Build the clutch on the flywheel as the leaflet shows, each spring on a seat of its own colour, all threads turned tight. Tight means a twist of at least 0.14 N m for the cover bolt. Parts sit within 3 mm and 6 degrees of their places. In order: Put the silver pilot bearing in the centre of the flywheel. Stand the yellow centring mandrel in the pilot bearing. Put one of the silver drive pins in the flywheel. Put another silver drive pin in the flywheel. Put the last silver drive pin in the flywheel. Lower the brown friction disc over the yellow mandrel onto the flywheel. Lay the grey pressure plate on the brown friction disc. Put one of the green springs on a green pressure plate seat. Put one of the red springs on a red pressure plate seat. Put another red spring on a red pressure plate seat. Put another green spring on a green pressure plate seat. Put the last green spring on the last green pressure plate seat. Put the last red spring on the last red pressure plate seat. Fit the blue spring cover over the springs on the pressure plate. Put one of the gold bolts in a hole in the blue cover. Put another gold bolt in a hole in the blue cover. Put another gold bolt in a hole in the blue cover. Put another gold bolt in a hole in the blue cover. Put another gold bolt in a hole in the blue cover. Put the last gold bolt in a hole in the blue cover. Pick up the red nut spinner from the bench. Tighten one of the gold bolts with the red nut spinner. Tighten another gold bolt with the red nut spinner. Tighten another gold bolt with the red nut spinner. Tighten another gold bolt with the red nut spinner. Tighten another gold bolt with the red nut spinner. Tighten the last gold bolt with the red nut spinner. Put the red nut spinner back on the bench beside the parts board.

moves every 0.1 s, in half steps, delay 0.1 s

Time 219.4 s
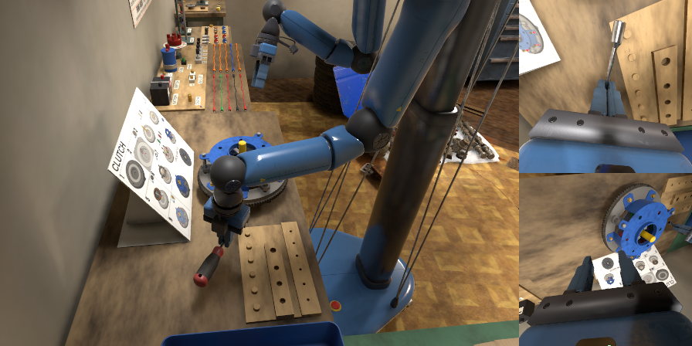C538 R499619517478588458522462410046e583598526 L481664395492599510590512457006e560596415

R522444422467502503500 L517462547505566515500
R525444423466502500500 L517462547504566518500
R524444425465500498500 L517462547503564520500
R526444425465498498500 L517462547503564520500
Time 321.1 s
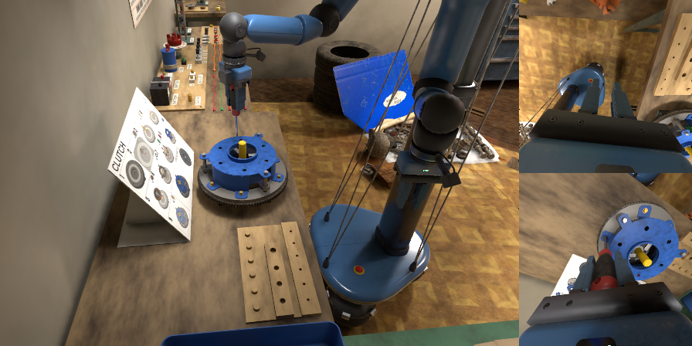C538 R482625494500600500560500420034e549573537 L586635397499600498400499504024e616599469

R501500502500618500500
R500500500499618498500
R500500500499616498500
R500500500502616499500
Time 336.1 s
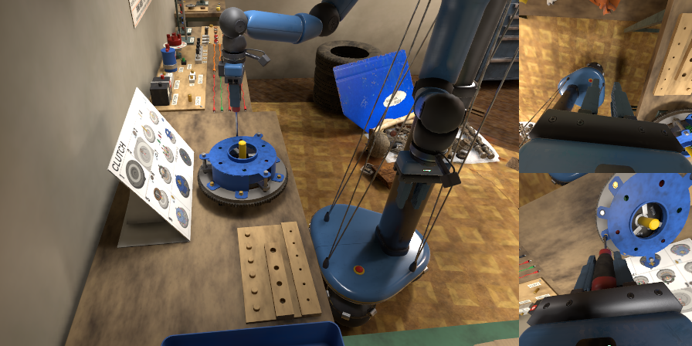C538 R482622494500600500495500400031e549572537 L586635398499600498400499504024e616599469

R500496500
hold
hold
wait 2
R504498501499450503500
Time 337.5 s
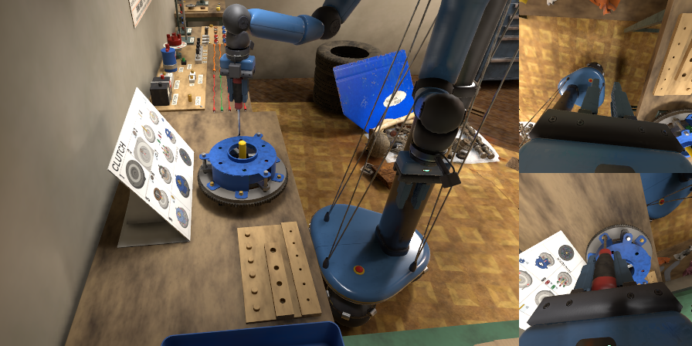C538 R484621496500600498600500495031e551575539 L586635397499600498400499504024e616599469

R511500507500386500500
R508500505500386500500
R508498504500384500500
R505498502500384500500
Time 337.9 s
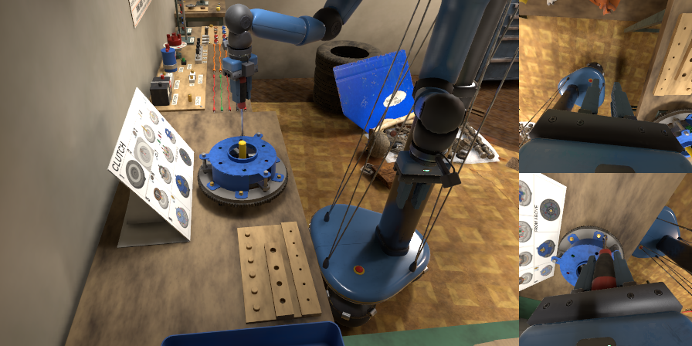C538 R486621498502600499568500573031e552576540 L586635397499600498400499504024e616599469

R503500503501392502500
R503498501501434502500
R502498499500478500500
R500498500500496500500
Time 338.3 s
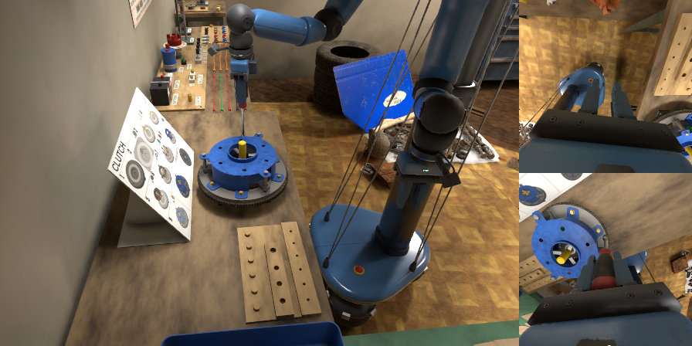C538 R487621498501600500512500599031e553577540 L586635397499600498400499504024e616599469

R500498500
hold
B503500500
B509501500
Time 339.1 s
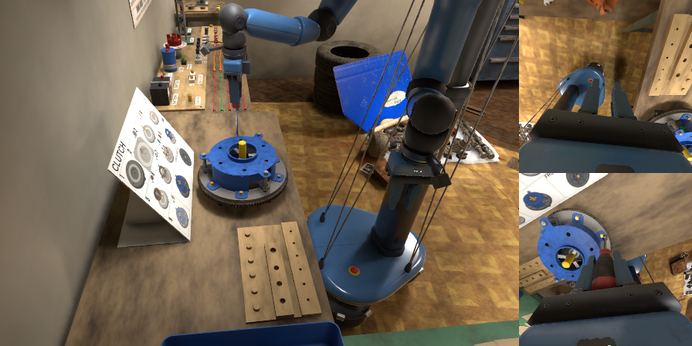C538 R481621496501600500511500599031e547577539 L579635396499600498400499504024e610599468

B533504501
B534504500
B534504500
B533503500
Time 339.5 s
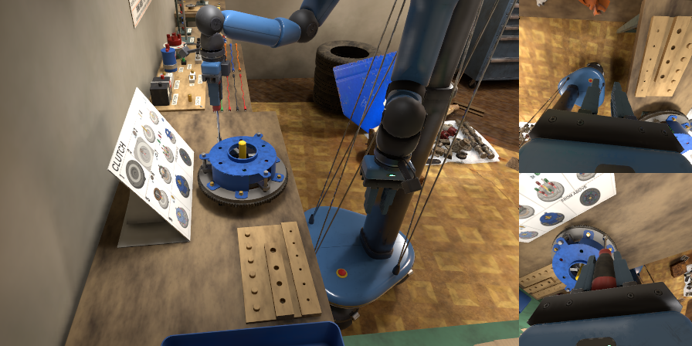C538 R465621493501600500511500599031e533577536 L564635393499600498400499504024e597599465

B532503501
B530503500
B527503500
B523503500
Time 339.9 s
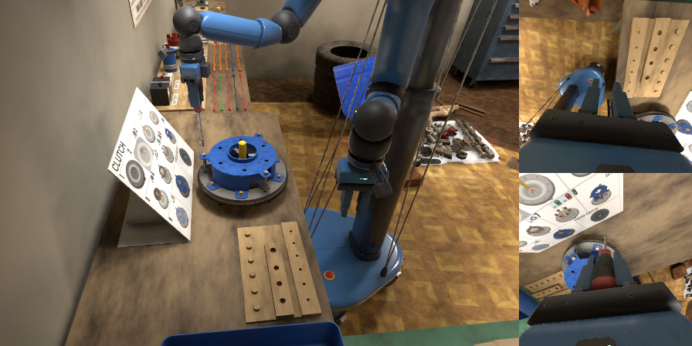C538 R452621490501600500511500599031e519577533 L550635390499600498400499504024e583599462

B517502501
B511501500
B505501500
hold
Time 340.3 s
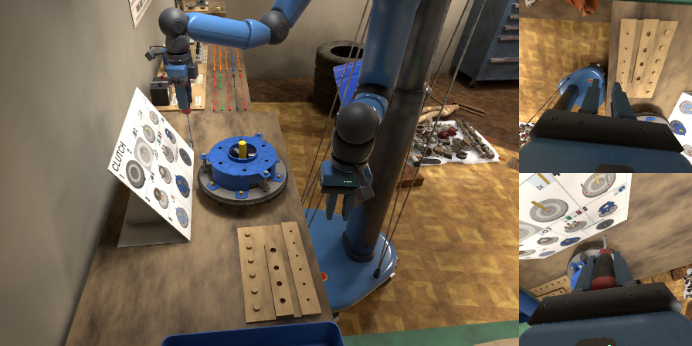C538 R445621488501600500511499599031e511577531 L543636388499600498400499504024e575599460

hold
hold
hold
hold
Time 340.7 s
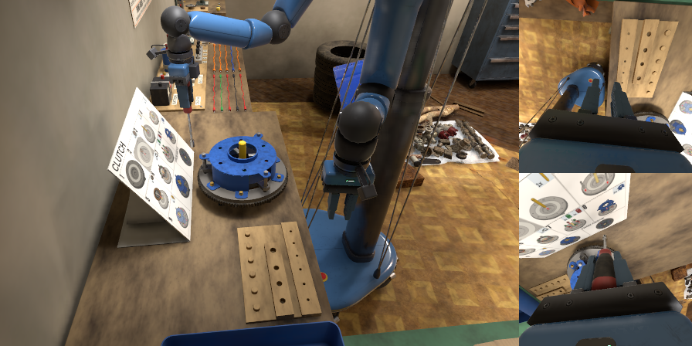C538 R446621488501600500511500599031e511577531 L545635388499600498400499504024e575599460

hold
hold
hold
hold
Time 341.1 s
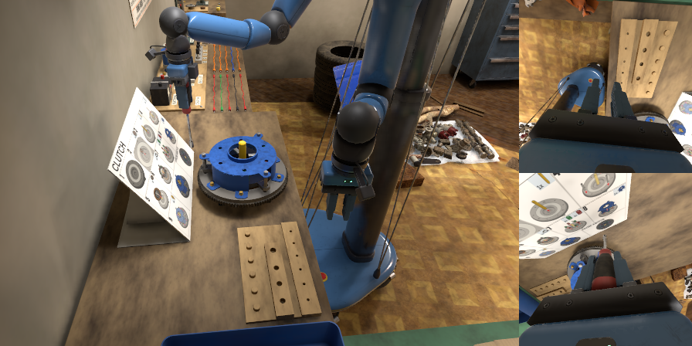C538 R445621488501600500511500599031e511577531 L544635388499600498400499504024e574599460

R513496495500492500500
R524496489500482500500
R538496482500476500500
R549496478500476500500
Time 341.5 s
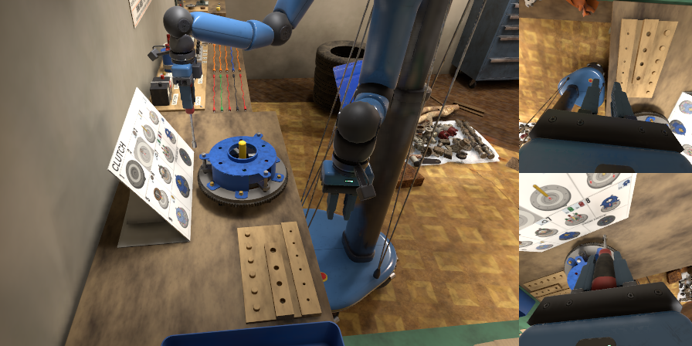C538 R449621487501600500502500600031e512578530 L544635388499600498400499504024e574599460

R554494474500474500500
R554494474500474500500
R543496478500476500500
R529498485499480498500
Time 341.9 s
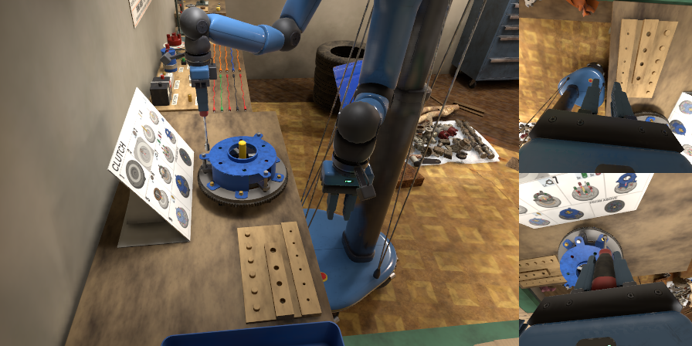C538 R460620481500600501483500598031e519582529 L544635388499600498400499504024e574599460

R512502493501488497500
R504508499
hold
hold
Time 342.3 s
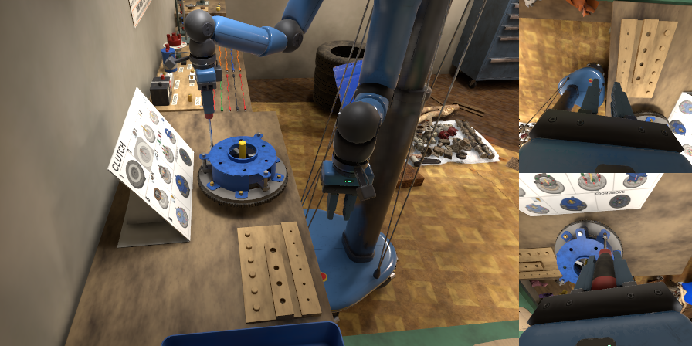C538 R463621480501600501475499597031e521582529 L544635388499600498400499504024e574599460

hold
hold
hold
hold
hold
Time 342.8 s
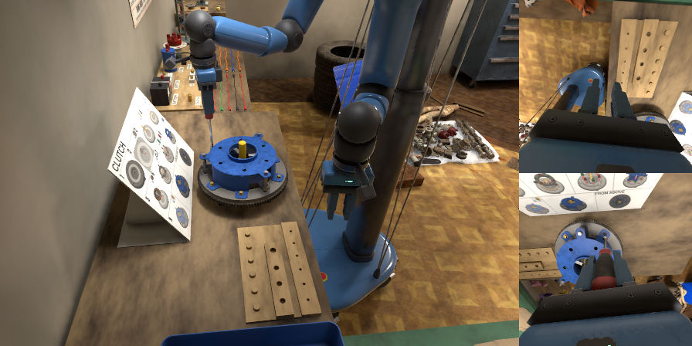C538 R463621480501600501475499597031e521582529 L544635388499600498400499504024e574599460

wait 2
R498508501499498503500
R498516501
R498512501
R498502501500498500500
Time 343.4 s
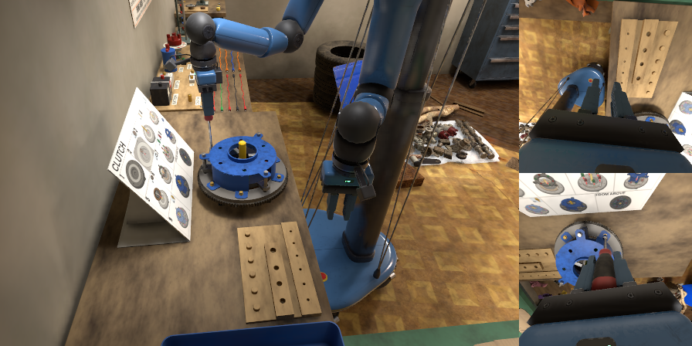C538 R463623480500600501475499597031e522583530 L544635388499600498400499504024e574599460

R500498500
hold
hold
hold
R503498501500502500500
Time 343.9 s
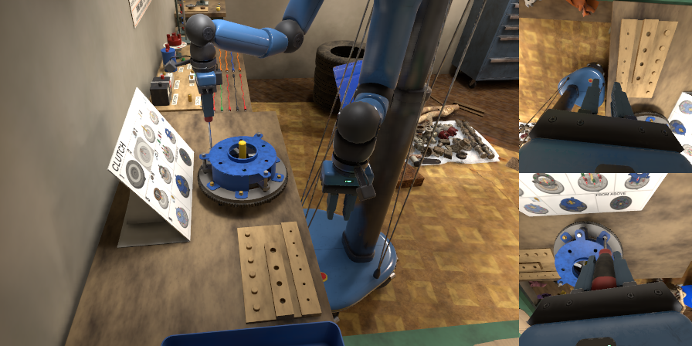C538 R462623480500600501474499596031e522583530 L544635388499600498400499504024e574599460

R503502501500510500500
R500504500500520500500
R500502500500526500500
R500500500500530500500
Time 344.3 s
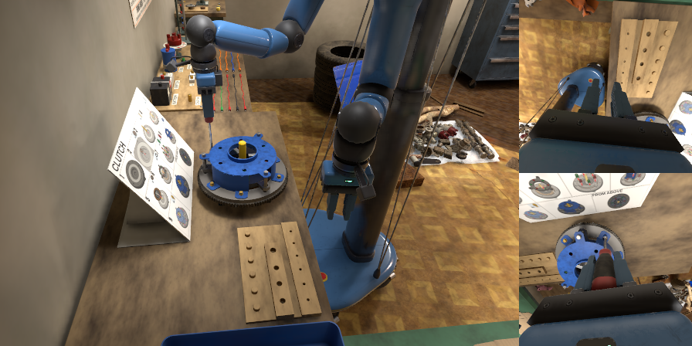C538 R463624480500600501484499599031e522583530 L544635388499600498400499504024e574599460

R500500500500530500500
R500500500500526500500
R500502500498514501500
R500504500
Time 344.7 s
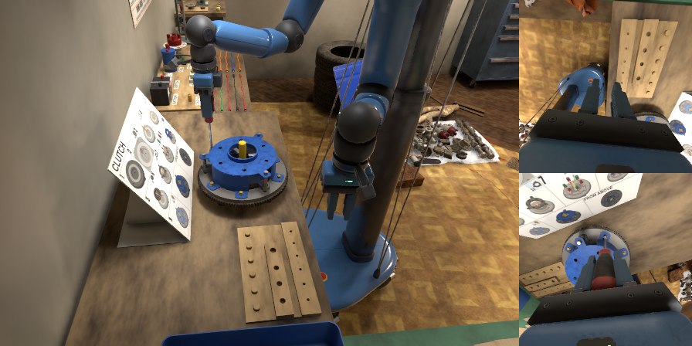C538 R463624480501600501503499600031e522583530 L544635388499600498400499504024e574599460

hold
R499500498500500500500
hold
hold
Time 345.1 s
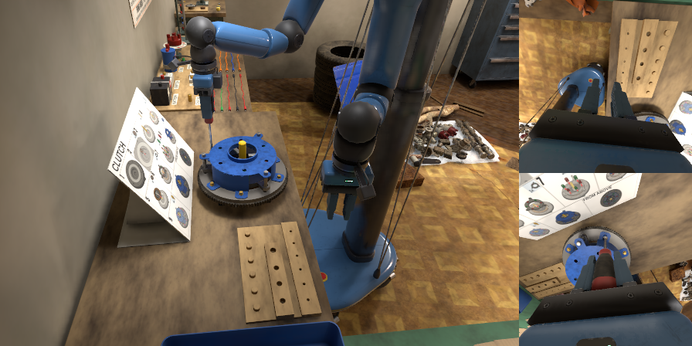C538 R463625480501600500505500600031e522583530 L544635388499600498400499504024e574599460

R502500499498550501500
R503500501498598501500
R501500502498614501500
R500500500498614501500
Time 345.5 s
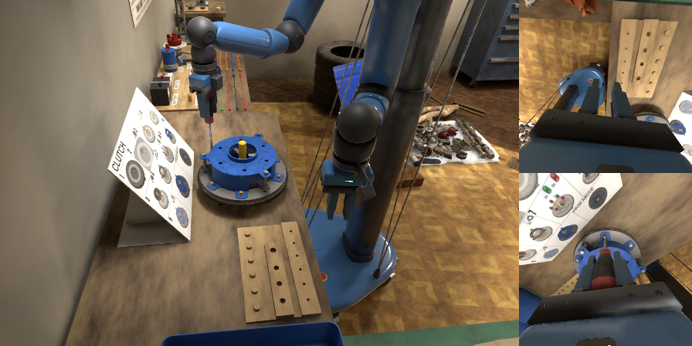C538 R463625480500600500540500591031e522584530 L544635388499600498400499504024e574599460

R499500498500616500500
R499500498500616500500
R500500500498616501500
R500500500498616501500
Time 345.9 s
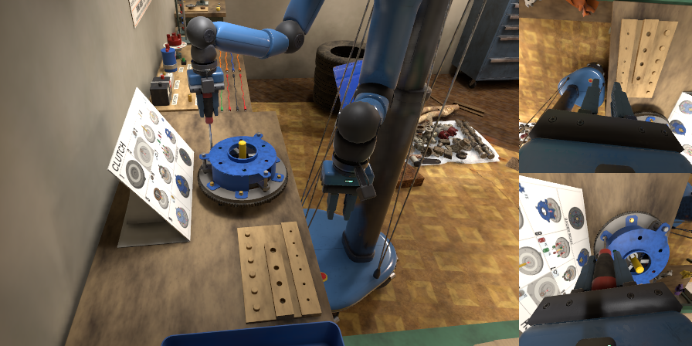C538 R463625480500600500599500517031e522584530 L544635388499600498400499504024e574599460

R500500500498616501500
R500500500498614501500
R498500501498616501500
R498500501500616500500
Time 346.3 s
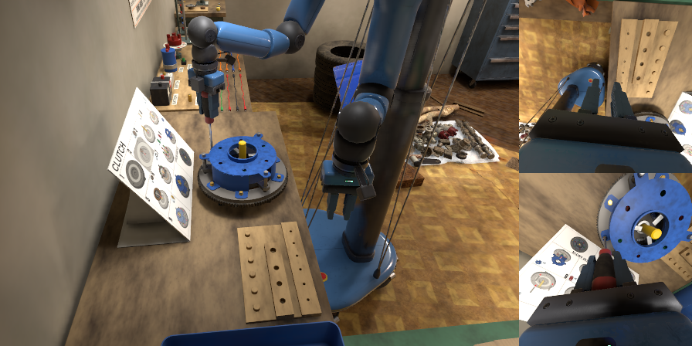C538 R463625480499600499576500435031e523584531 L544635388499600498400499504024e574599460

R498500501500616500500
R500500500500616500500
R500500500500616500500
R500500500500614500500
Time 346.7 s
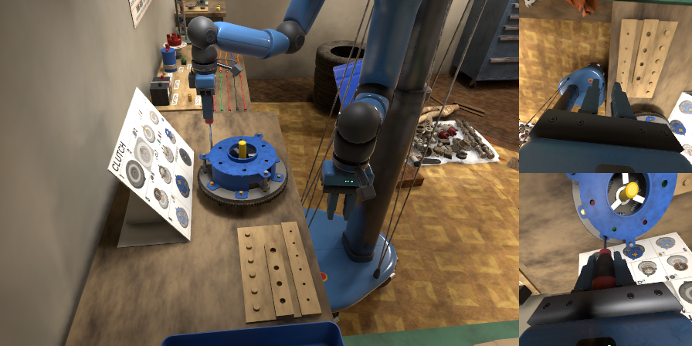C538 R463625480499600499497499400031e523584531 L544635388499600498400499504024e574599460

R500500500500614500500
R501500502500616500500
R501500502500616500500
R500500500500616500500
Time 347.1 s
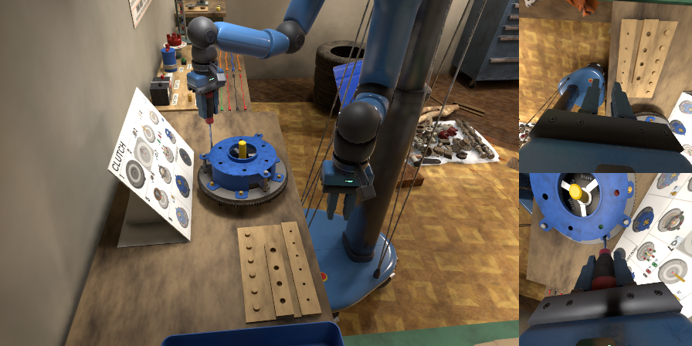C538 R463625480499600500429499430031e523584530 L544635388499600498400499504024e574599460

R500500500500616500500
R501500502500616500500
R501500502500614500500
R500502500500606500512
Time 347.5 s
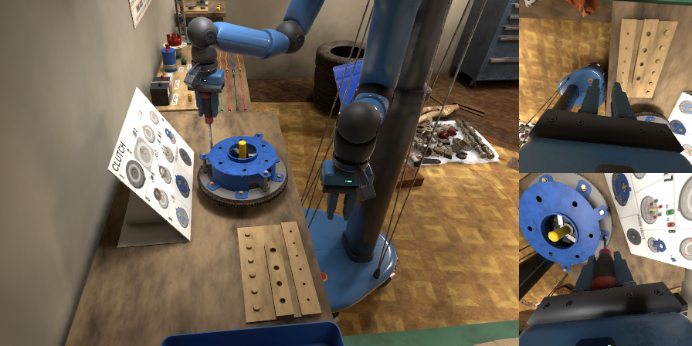C538 R463625480499600500401499511031e523584530 L544635388499600498400499504024e574599460

R500500500500568500500
hold
R500498500
hold
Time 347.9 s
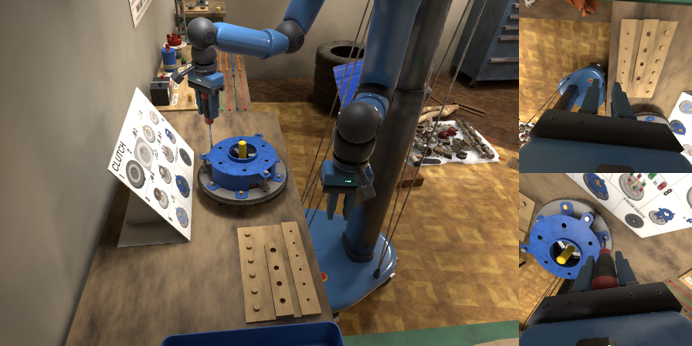C538 R463625480500600500419500559042e522584530 L544635388499600498400499504024e574599460

hold
R502500499500492500500
R500498500500450500500
R500498500500406500500
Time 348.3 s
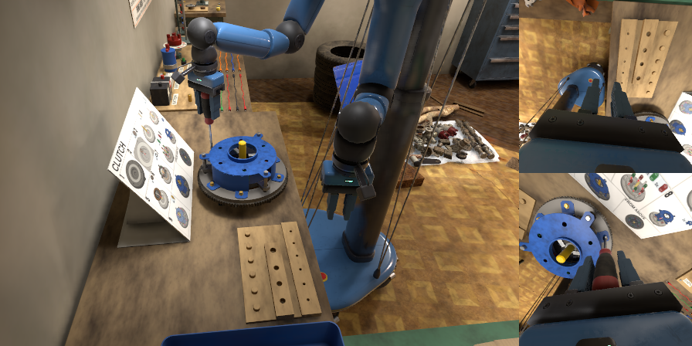C538 R463625480500600500415499552043e523584530 L544635388499600498400499504024e574599460

R500498500500388500500
R500500500500384500500
R500500500500384500500
R501500502500384500500
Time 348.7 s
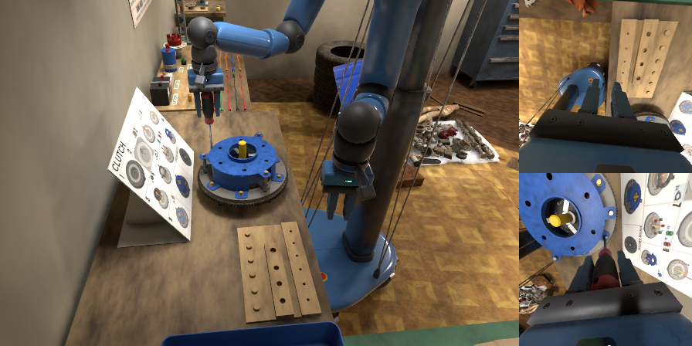C538 R463625480499600500404499471043e523584530 L544635388499600498400499504024e574599460

R501500502500382500500
R502500499502382499500
R502500499502384499500
R500498500500384500500
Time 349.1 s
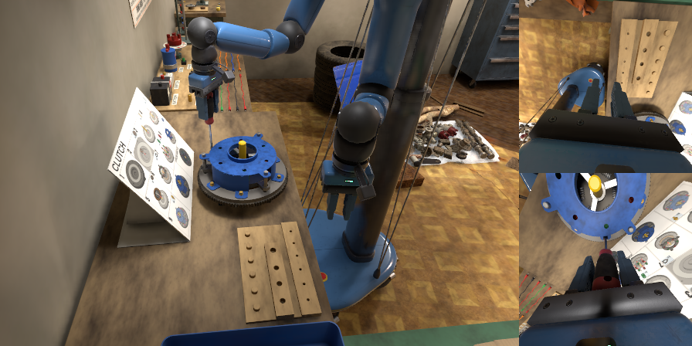C538 R463625480500600500463500407043e523584530 L544635388499600498400499504024e574599460

R500498500500384500500
R500500500500382500500
R500500500500382500500
R500500500500384500500
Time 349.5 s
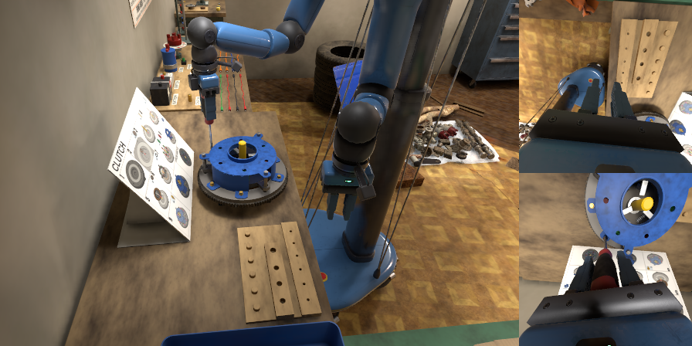C538 R463625480500600500549500413043e523584530 L544635388499600498400499504024e574599460

R500500500500384500500
R500500500501382502500
R500498500501382502500
R500498500502382499500
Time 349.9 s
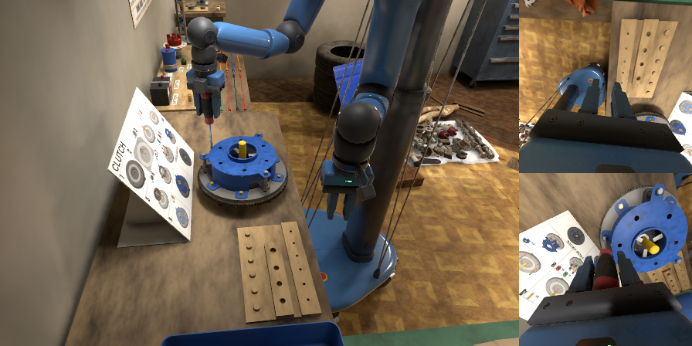C538 R463625480499600499599501483043e523584530 L544635388499600498400499504024e574599460

R500500500502384499500
R500500500500384500500
R501500502500384500500
R501498502500384500500
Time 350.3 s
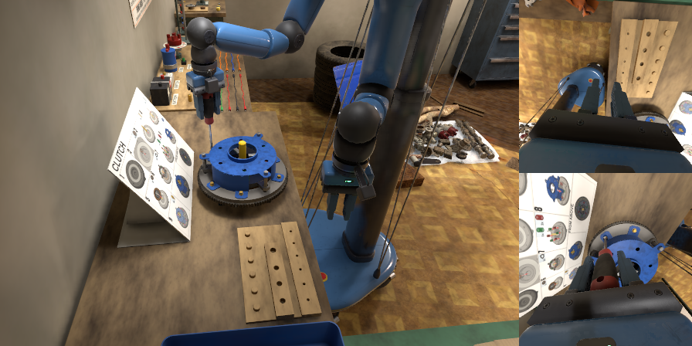C538 R463625480500600500582500557043e522584530 L544635388499600498400499504024e574599460

R500498500500382500500
R500500500500382500500
R502500499500384500500
R502500499500392500460
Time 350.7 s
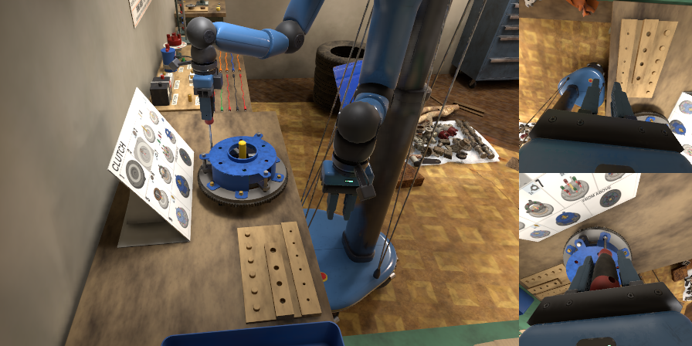C538 R463625480500600500496500600043e522584530 L544635388499600498400499504024e574599460

R500500500500432500460
R500500500500476500460
hold
R500498500498500501461
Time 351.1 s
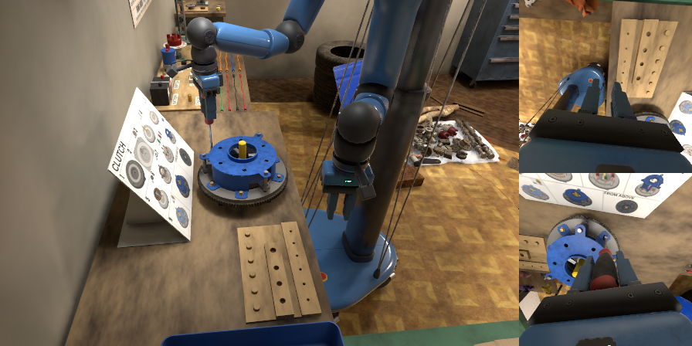C538 R463625480500600500456500590039e522584530 L544635388499600498400499504024e574599460

hold
hold
hold
hold
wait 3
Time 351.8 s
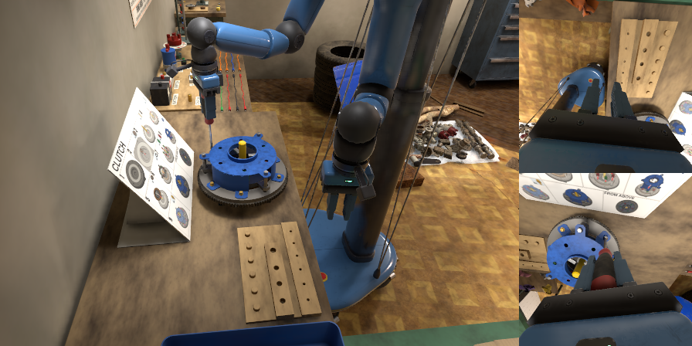C538 R463625480500600500456500590031e522584530 L544635388499600498400499504024e574599460

R499498498500550500500
R499498498500600500500
R500498500499616503500
R500498500499616503500
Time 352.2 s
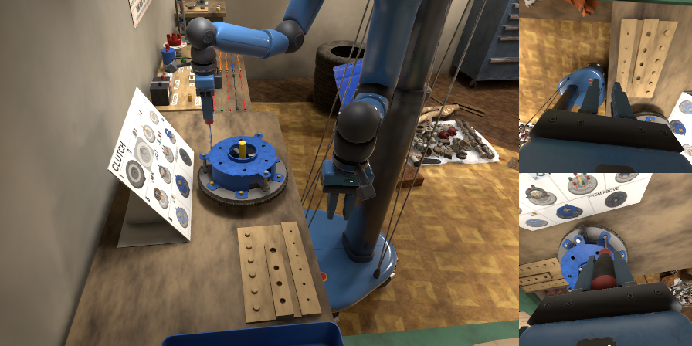C538 R463625480500600500503500600031e522583530 L544635388499600498400499504024e574599460

R498498501500616500500
R498498501500616500500
R500498500501616502500
R500498500501618502500
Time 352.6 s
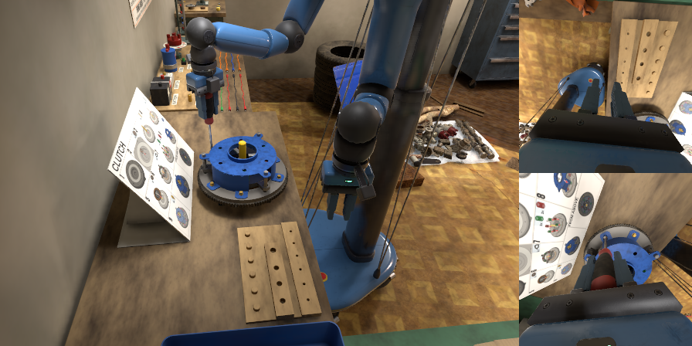C538 R463625480501600500572500570031e522583530 L544635388499600498400499504024e574599460

R500498500501618502500
R500498500501618502500
R500498500500616500500
R498498501500616500500
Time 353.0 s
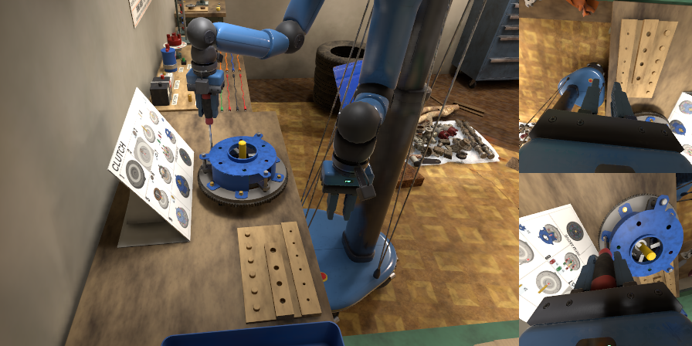C538 R463625479500600500599500487031e522584530 L544635388499600498400499504024e574599460

R500498500500618500500
R501498502501618502500
R501498502501616502500
R500498500500616500500
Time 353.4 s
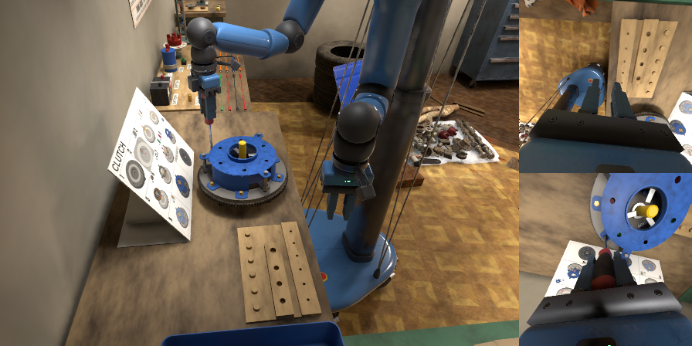C538 R463625480500600500543500410031e522584530 L544635388499600498400499504024e574599460

R500498500500616500500
R500498500498618501500
R500498500498618501500
R500498500500616500500
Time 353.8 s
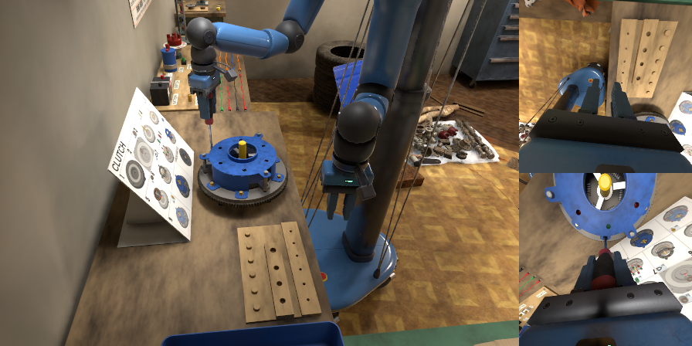C538 R462625480500600500456500410031e522584530 L544635388499600498400499504024e574599460

R502498499500616500500
R502498499499616503500
R502498499499618503500
R500498500498618501500
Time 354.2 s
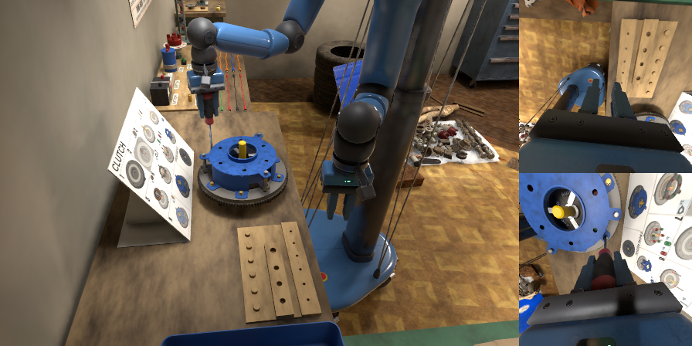C538 R463625480500600500403500477031e522584530 L544635388499600498400499504024e574599460

R498498501498616501500
R499498498498608501512
R499498498500568500500
hold
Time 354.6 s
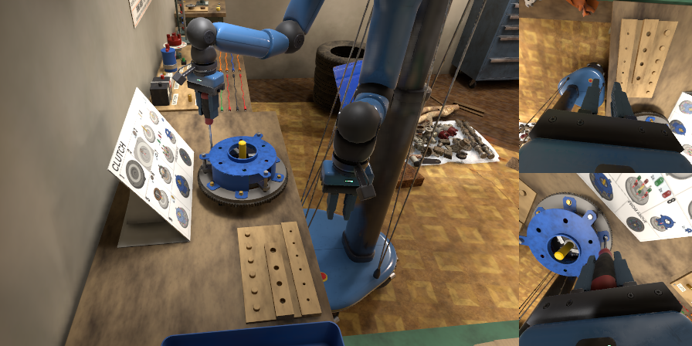C538 R463625480500600500416500555031e522584530 L544635388499600498400499504024e574599460

R500498500499504503500
hold
hold
R500500500500492500500
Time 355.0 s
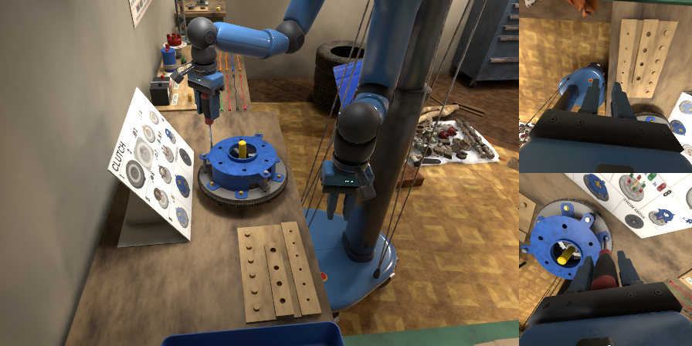C538 R463625480499600500419499559043e522584530 L544635388499600498400499504024e574599460

R500500500500450500500
R500500500500406500500
R500500500500386500500
R501500502500384500500
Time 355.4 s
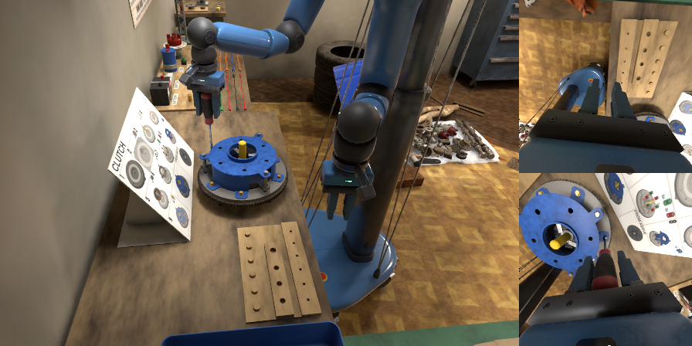C538 R462625480499600500401499515043e523584530 L544635388499600498400499504024e574599460

R501500502502384499500
R500498500502382499500
R502498499500382500500
R502500499500384500500
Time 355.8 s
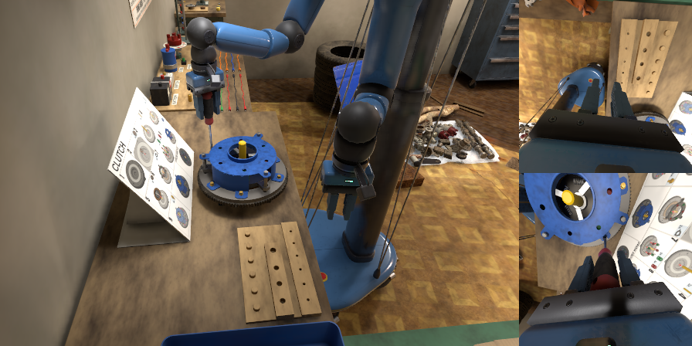C538 R463625480500600500426500432043e522584530 L544635388499600498400499504024e574599460

R500500500500384500500
R500498500500382500500
R500500500500382500500
R500500500500384500500
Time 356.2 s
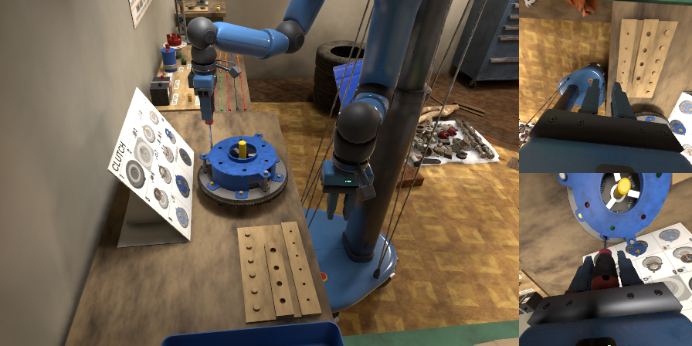C538 R463625480500600500495500400043e522584530 L544635388499600498400499504024e574599460

R500500500500384500500
R500498500501382502500
R500498500501382502500
R501500502502384499500
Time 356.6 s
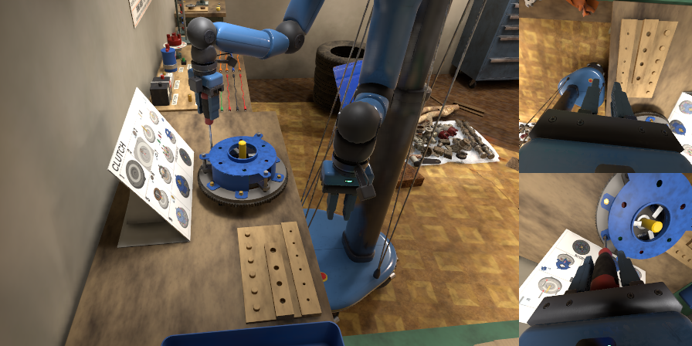C538 R463625480499600499582500442043e522584530 L544635388499600498400499504024e574599460

R501500502502384499500
R500500500500384500500
R500500500500382500500
R500500500500382500500
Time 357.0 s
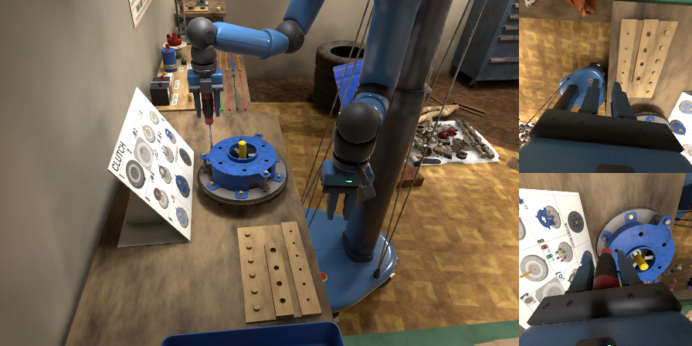C538 R463625480500600500596500527043e522584530 L544635388499600498400499504024e574599460

R500498500501384502500
R500498500501384502500
R502500499500384500500
R500500500500382500500
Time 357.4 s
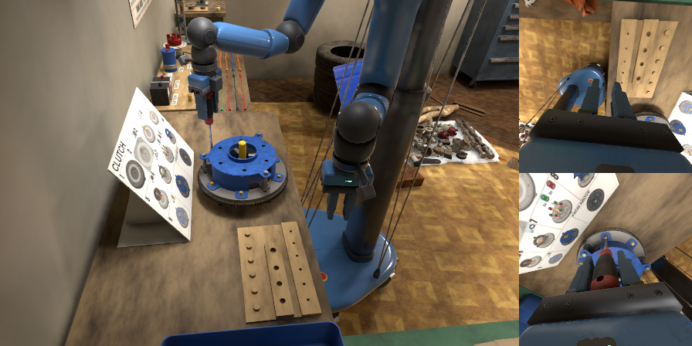C538 R463625480499600500539500592043e522584530 L544635388499600498400499504024e574599460

R500500500500382500500
R500500500500392500460
R500498500500434500460
R500498500500476500460
